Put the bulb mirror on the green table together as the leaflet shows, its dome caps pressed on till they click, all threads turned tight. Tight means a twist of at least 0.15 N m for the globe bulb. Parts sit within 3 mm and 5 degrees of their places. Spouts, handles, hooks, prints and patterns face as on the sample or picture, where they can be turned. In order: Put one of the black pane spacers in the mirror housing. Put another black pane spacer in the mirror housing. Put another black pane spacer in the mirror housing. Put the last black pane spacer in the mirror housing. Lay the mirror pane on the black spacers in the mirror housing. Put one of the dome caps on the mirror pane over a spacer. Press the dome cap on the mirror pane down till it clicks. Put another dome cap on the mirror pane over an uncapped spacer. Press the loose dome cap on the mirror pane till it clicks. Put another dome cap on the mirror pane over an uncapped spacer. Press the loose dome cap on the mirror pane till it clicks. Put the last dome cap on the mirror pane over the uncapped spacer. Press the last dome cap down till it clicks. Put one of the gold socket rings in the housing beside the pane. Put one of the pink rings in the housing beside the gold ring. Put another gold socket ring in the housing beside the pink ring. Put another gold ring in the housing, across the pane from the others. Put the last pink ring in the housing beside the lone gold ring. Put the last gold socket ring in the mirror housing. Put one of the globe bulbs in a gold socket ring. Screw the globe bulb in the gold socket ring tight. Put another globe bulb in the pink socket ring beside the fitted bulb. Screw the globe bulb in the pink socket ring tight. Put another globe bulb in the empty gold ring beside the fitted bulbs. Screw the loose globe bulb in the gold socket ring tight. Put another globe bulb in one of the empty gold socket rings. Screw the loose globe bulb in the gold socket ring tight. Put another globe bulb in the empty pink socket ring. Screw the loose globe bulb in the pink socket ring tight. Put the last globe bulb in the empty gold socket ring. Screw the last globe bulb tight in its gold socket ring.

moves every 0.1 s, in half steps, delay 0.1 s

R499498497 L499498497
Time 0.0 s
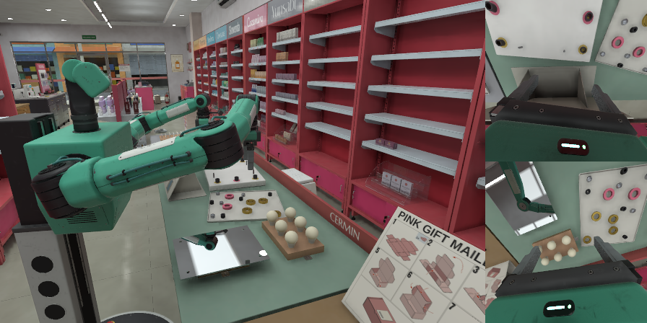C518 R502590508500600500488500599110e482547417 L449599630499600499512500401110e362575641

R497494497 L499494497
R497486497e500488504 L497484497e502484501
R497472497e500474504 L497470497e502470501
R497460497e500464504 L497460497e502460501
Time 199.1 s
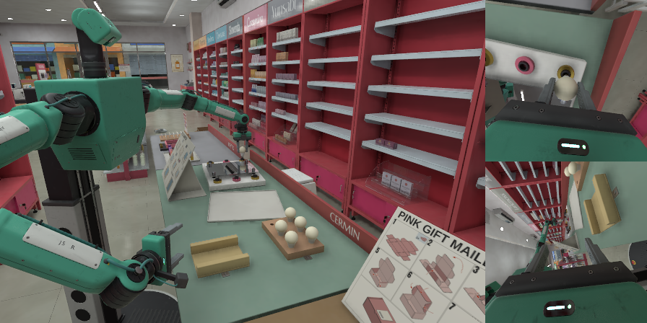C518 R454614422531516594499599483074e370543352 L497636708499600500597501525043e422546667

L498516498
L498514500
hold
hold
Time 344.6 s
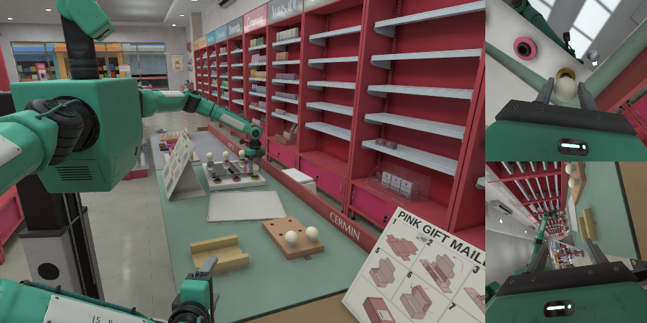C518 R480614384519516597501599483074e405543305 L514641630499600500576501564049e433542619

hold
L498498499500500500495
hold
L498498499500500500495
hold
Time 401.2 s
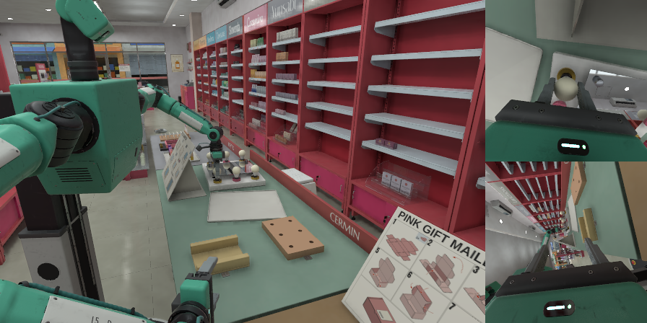C518 R480614384519516597501599483074e405543305 L462640618498600500480500598044e385536629

hold
hold
L502498501500498500510
hold
hold
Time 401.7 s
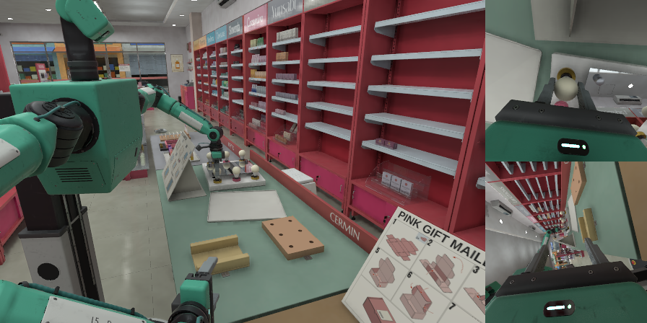C518 R480614384519516597501599483074e405543305 L463639618498600500481499598054e385536629

hold
L498496499499496498500
L498498499501476498500
L498498499500450500500
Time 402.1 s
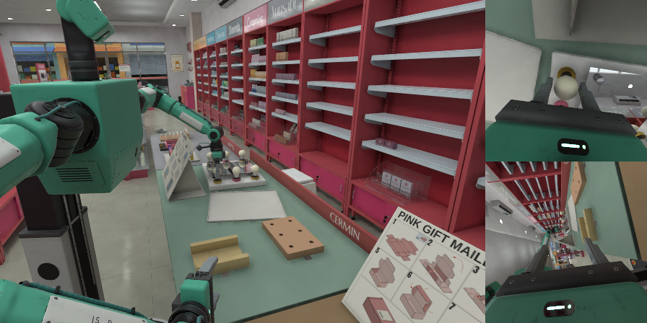C518 R480614384519516597501599483074e405543305 L463639618499600500477500597054e385536629

L498498499500422500500
L498498501500404500500
L498500499500396500500
L498498499500394500500
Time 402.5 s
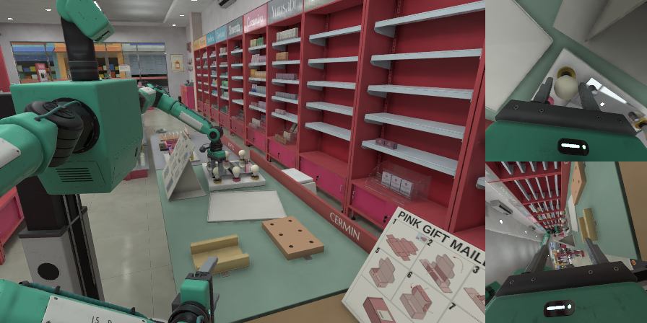C518 R480614384519516597501599483074e405543305 L463639619499600500419499559054e385536629

L498498499499392502500
L498498499499392502500
L498498499500394500500
L498498499500394500500
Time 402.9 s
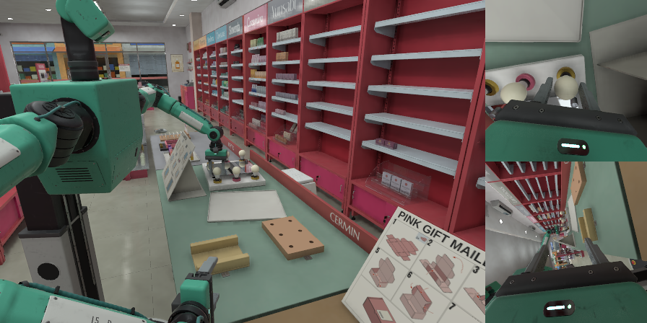C518 R480614384519516597501599483074e405543305 L463639618499600499400499492054e385535629

L498500499500392500500
L498500499500392500500
L498498499500394500500
L500498500499394502500
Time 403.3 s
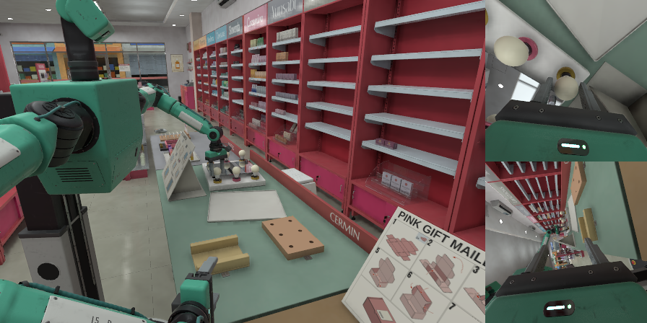C518 R480614384519516597501599483074e405543305 L463639618500600500437499422054e385535629

L498498499499392502500
Re501500502 L498498501500394500500e498508499
L498498501500394500500
L498498499500392500500
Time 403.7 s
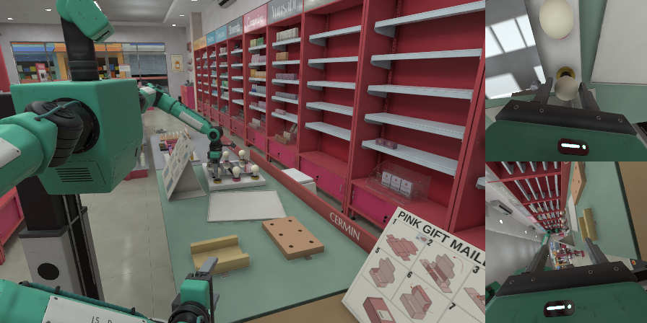C518 R480614384519516597501599483074e405543305 L463639619500600500522500402054e384536629

L496500499499392502500
L498498499500394500500
L498498499500394500500
L498498499500394500500
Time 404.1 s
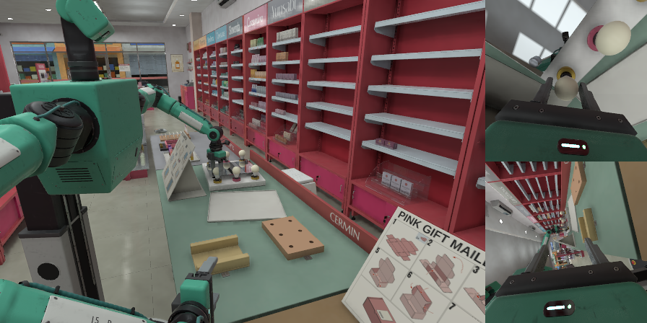C518 R480614384519516597501599483074e405543305 L463639619499600500586500448054e385536629

L500498500500394500500
L498498499500396500500
L498498499500412500500
L498498499500436500495
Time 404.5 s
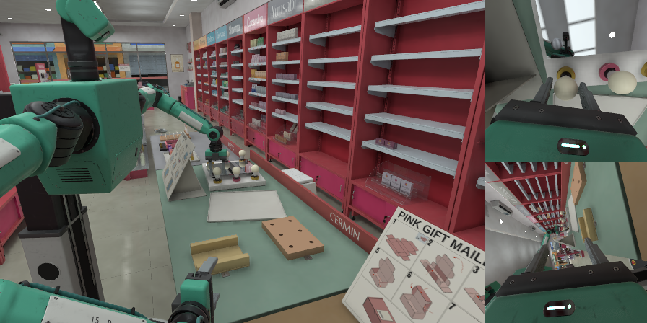C518 R480614384519516597501599483074e405543305 L463639619499600500598501520054e385535629

L498500499500464500500
hold
hold
L498500499
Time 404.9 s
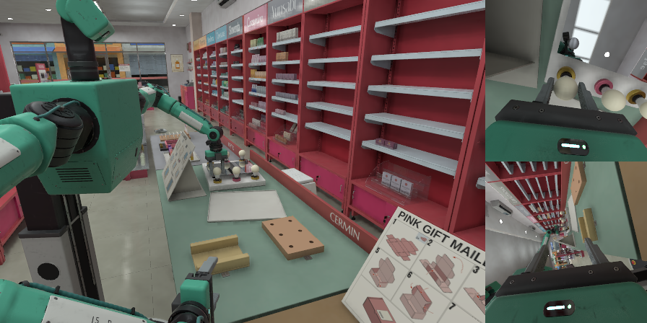C518 R480614384519516597501599483074e405543305 L463639619499600500593501536049e385535629

L498500499500500500495
hold
L500498500500500500495
hold
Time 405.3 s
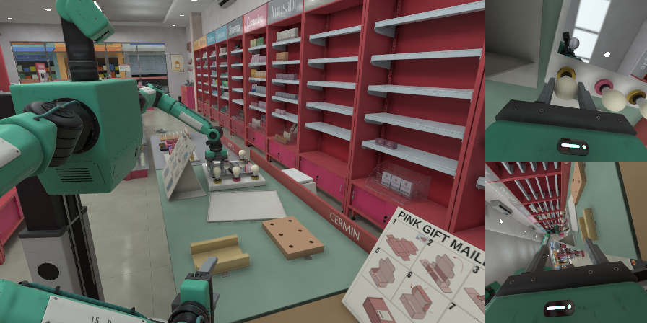C518 R480614384519516597501599483074e405543305 L463640618499600500593501536044e385536629

L500498500500514500495
L500498500500538500500
L500498500500564500500
L500498500500588500500
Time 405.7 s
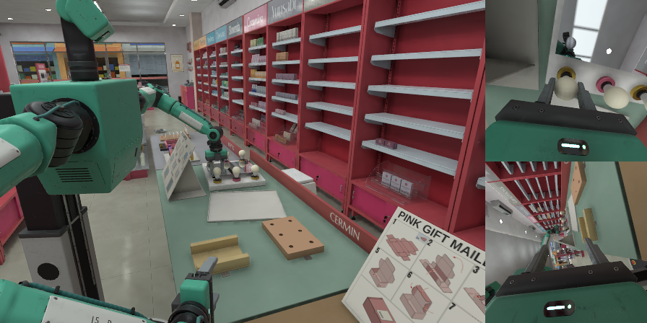C518 R480614384519516597501599483074e405543305 L463640618499600500600501510044e385535629

L498498499500602500500
L498498499501608498500
L498498499500608500500
Re501500502 L498498499500606500500e498506499
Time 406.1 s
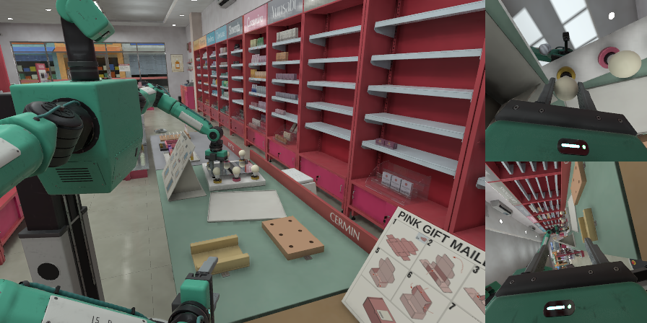C518 R480614384519516597501599483074e405543305 L463640618499600500583501444044e385535629

L498498499498606499500
L498498499498608499500
L498498499499608498500
L498498499499606498500
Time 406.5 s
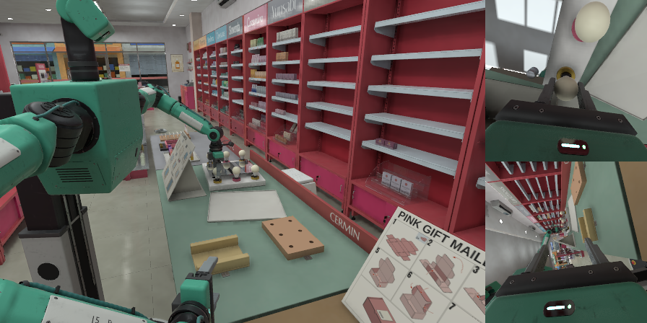C518 R480614384519516597501599483074e405543305 L463640618499600500517500402044e385536629

L498496501498606499500
L498496501500606500500
L498496501500608500500
L498496501500608500500
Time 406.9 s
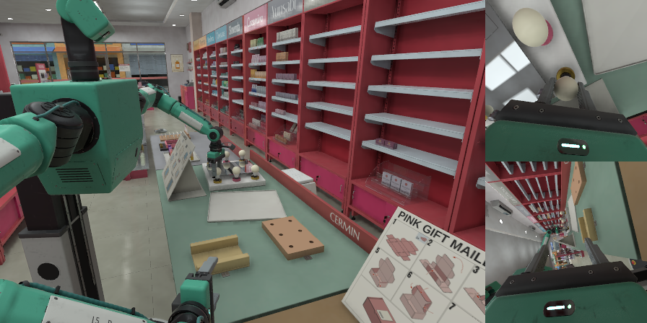C518 R480614384519516597501599483074e405543305 L463640618499600500441500419044e385535629

L498496501500606500500
L498496501500606500500
L498496501500608500500
L499496502500608500500
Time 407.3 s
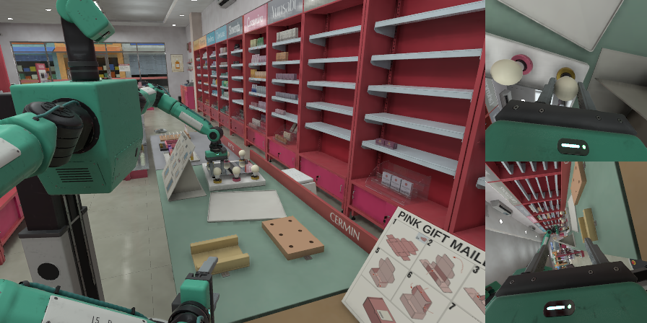C518 R480614384519516597501599483074e405543305 L463640618499600500401499487044e385535629

L499496502500606500500
L499496502500606500500
Re501502502 L499496502500608500500e496506499
L499494502498606499500
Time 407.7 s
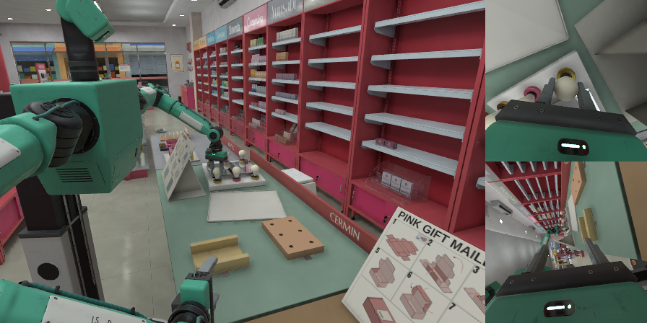C518 R480615384519516597501599483074e405543305 L463640618499600500428499570044e385536629

L499494502498596499500
L499494502501576498500
L499494502501550498500
L499494502501522498500
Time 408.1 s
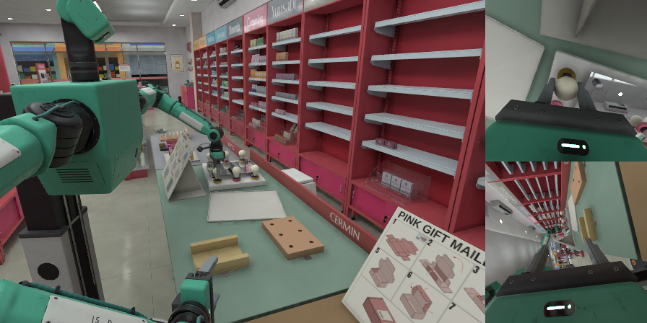C518 R480614384519516597501599483074e405543305 L463640618498600500475499597044e385536629

hold
hold
L499494502500500500510
hold
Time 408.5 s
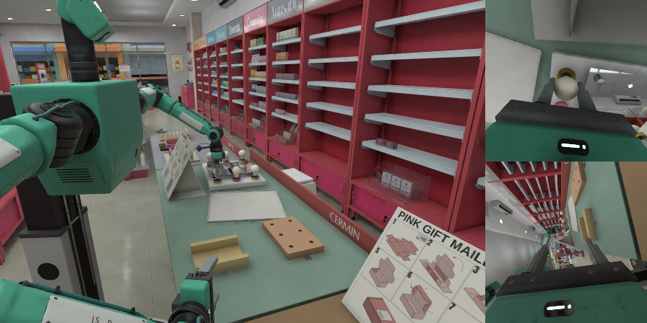C518 R480614384519516597501599483074e405543305 L463640618498600500481499598044e385536629

hold
hold
L499500498499494498500
L499500498501474498500
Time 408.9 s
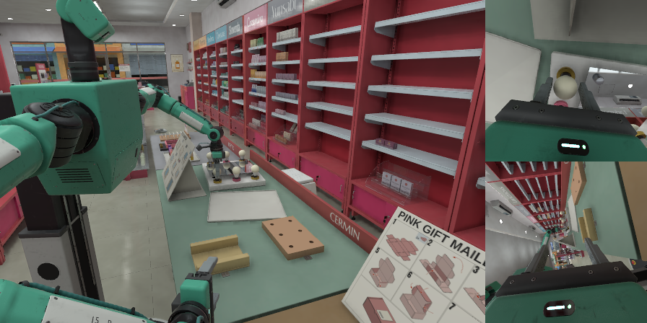C518 R480614384519516597501599483074e405543305 L463640619498600500480500598054e385536629

L498498499500450500500
L498498499499424502500
L498498499500404500500
L498498499500394500500
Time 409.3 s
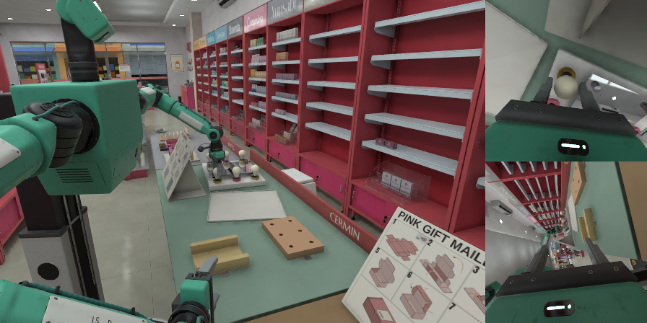C518 R480614384519516597501599483074e405543305 L463640618499600500440499580054e385536629

L498498501500394500500
L498498501500394500500
L498498499500392500500
L498498499499392502500
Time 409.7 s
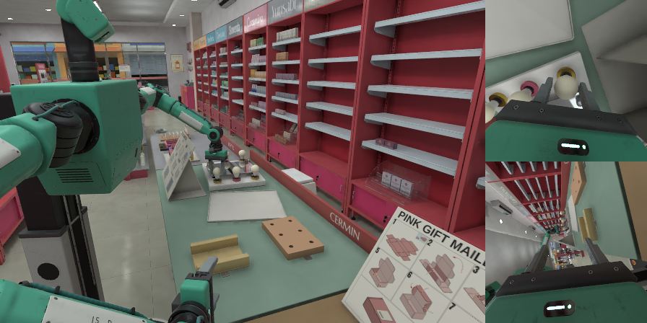C518 R480614384519516597501599483074e405543305 L463639619499600500401499512054e385535629

L498500499499394502500
L498500499500394500500
L498498499502394501500
L498496499500394500500
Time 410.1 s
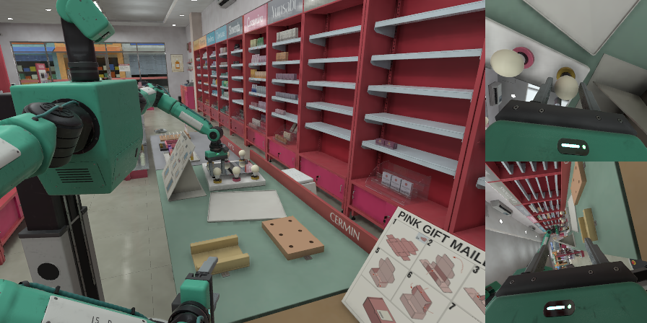C518 R480614384519516597501599483074e405543305 L463640619499600500423499437054e385535629

L498498499500392500500
Re501500502 L498500499499392502500e500508500
L500498500500394500500
L500498500500394500500
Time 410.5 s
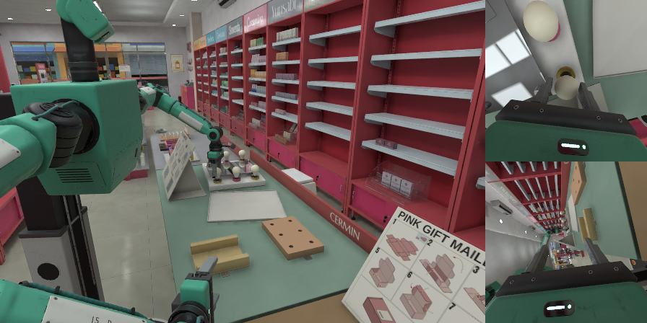C518 R480614384519516597501599483074e405543305 L463640618499600500492500400054e385536629

L496500499499392502500
L498498499500392500500
L498498499500394500500
L498498499500394500500
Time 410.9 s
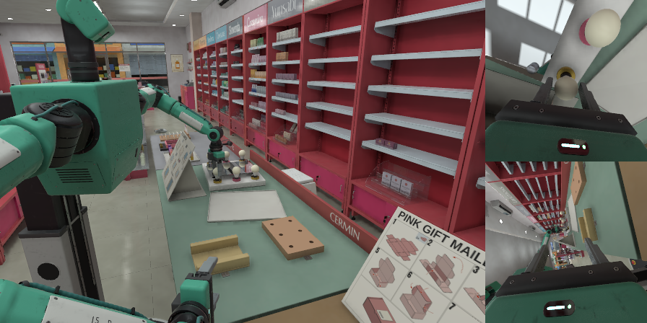C518 R480614384519516597501599483074e405543305 L463640619499600500567501425054e385536629

L498498499500392500500
L498498499500394500500
L498498499500396500500
L498498499500414500500
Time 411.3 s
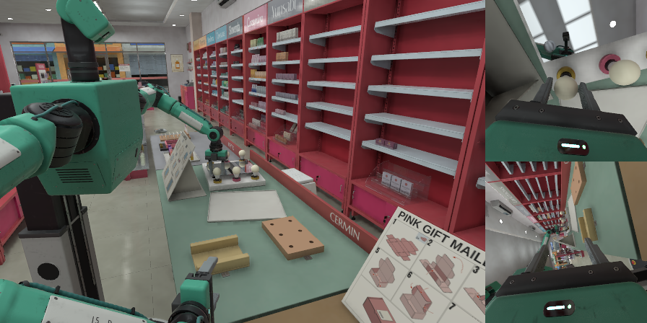C518 R480614384519516597501599483074e405543305 L463640619499600500600501505054e385535629

L498500499500436500495
L498502499500464500500
hold
L498500499
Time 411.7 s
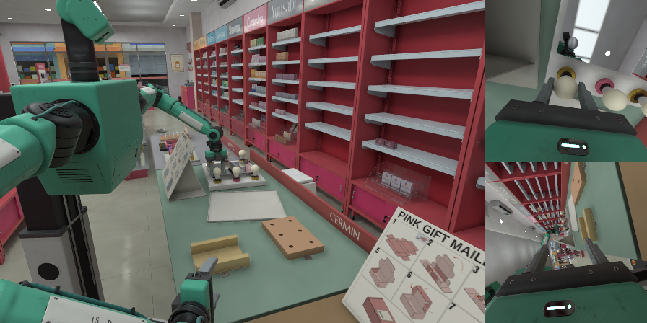C518 R480614384519516597501599483074e405543305 L463640618499600500593501535049e385536629

hold
L498498499500500500495
hold
L499498502500500500495
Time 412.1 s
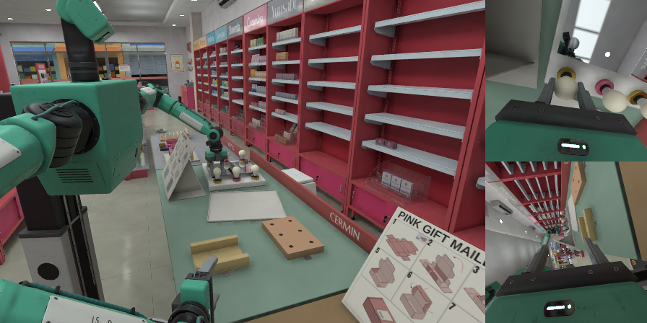C518 R480614384519516597501599483074e405543305 L463640618499600500593501536044e385536629

hold
L499498502500500500495
hold
L500498500500514500500
L500498500500538500500
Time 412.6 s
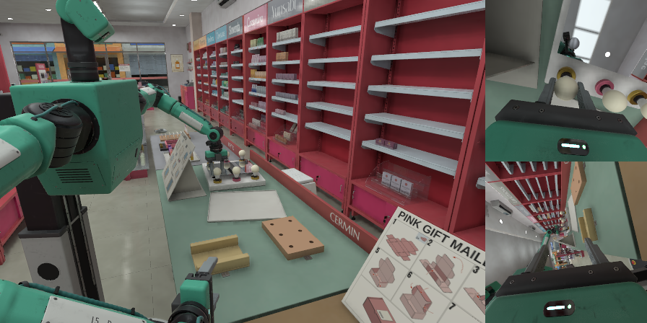C518 R480614384519516597501599483074e405543305 L463640618499600500595501532043e386536629

L500498500500564500500
L500498500501588498500
L500498500501602498500
L500498500500608500500
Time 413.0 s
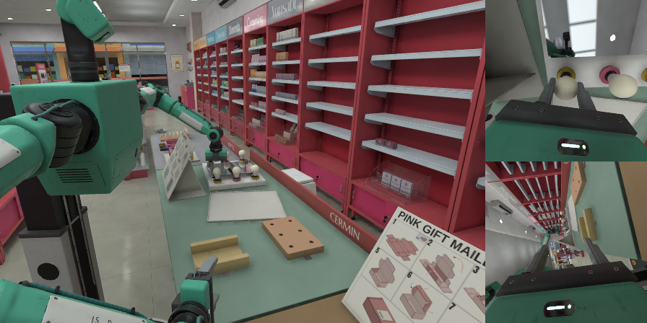C518 R480614384519516597501599483074e405543305 L463640618499600500598501482043e386535629

Re501500502 L500498500501608498500e496506499
L500498500499608498500
L500498500498608499500
L498498501499608498500
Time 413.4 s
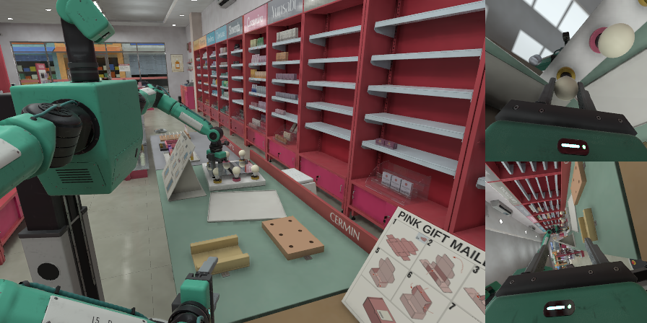C518 R480614384519516597501599483074e405543305 L463640618499600500554501416043e385536629

L498498499499606498500
L498498499498606499500
L498498499498606499500
L498498501498608499500
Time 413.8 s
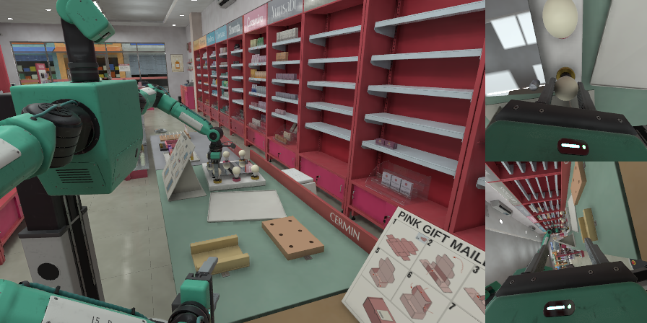C518 R480614384519516597501599483074e405543305 L463640618499600500478500403043e385536629

L498498501498608499500
L498496501498606499500
L499496502500606500500
L499496502500606500500
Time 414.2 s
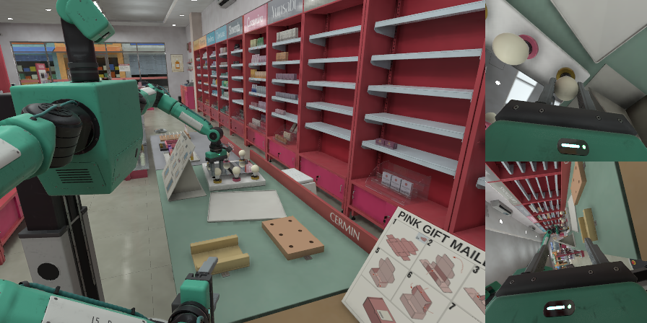C518 R480614384519516597501599483074e405543305 L463640618499600500409499458043e386536629

L499496502500608500500
L499496502500608500500
L499496502498606499500
L499496502498606499500
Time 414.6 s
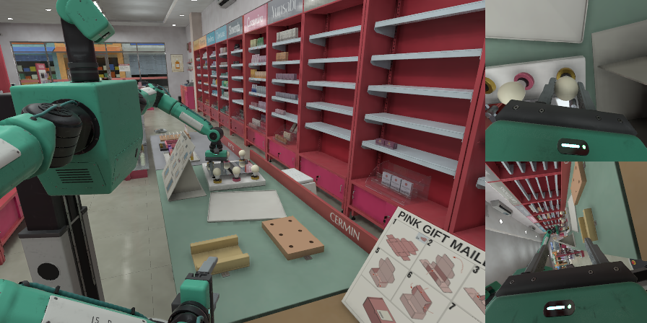C518 R480614384519516597501599483074e405543305 L463640618499600500404499527043e386536629

L499496502501608498500
L499496502501608498500
Re501500502 L499496502501596498500e496506501
L499496502501576498500
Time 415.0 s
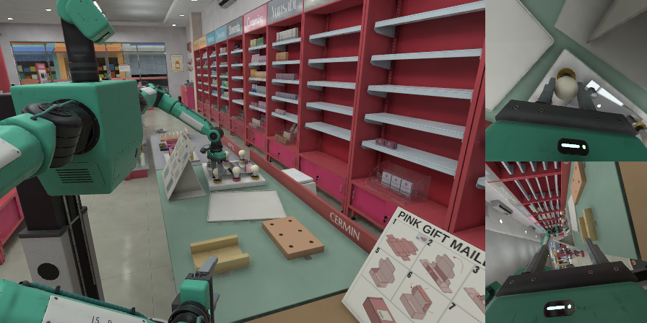C518 R480614384519516597501599483074e405543305 L463641618498600500459499591043e386536629

L499496502499550498500
L499494502499522498500
hold
L500494500500500500500
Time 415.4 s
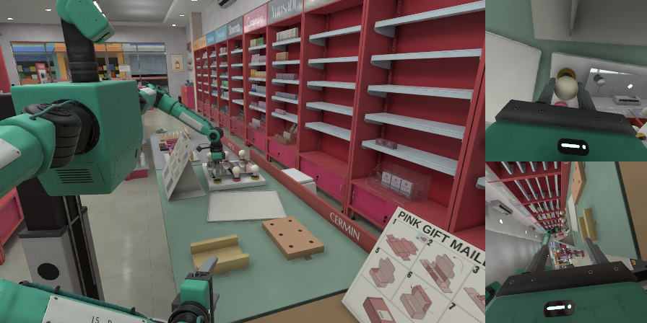C518 R480614384519516597501599483074e405543305 L463641618498600500481499598043e386536629

hold
hold
L499494502500500500511
hold
hold
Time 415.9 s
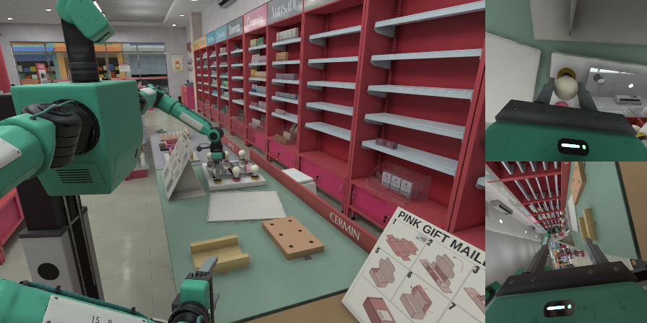C518 R480614384519516597501599483074e405543305 L463640619498600500481499598054e385536629

hold
L498500499500486500500
L498500499500462500500
L499500498500436500500
